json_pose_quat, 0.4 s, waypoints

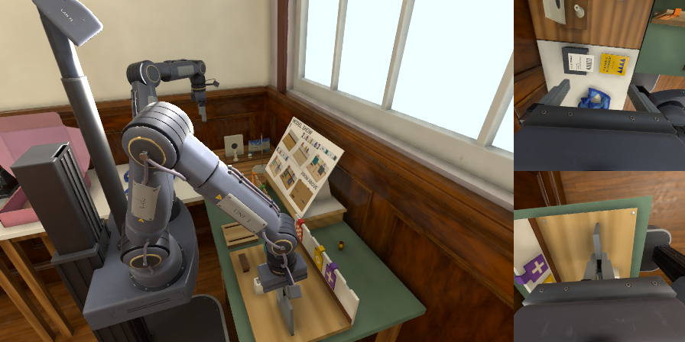R 370 -358 100, 6 3 -100, -100 0 -6, 7. L 312 559 323, 0 0 -100, 0 -100 0, 110. Base. Camera 190 -758 719, 25 83 -49, 95 -31 -3
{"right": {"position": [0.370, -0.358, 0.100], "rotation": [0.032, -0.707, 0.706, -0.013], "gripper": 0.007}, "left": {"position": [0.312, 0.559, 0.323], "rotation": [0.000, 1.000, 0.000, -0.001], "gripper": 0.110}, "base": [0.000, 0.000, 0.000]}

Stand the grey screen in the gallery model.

{"right": {"position": [0.376, -0.358, 0.095], "rotation": [0.013, -0.707, 0.707, -0.003], "gripper": 0.005}}
